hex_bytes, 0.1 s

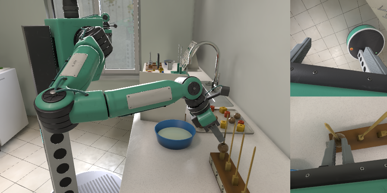R 246 368 580, 57 82 -3, -5 0 -100, 13. L -313 191 1702, 0 100 0, 55 0 -84, 110. Base. Camera 1409, 0 36 93, 100 1 0

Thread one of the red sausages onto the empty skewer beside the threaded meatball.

82B70576A7C980284DB1A7FC7FB801800800800000800800800
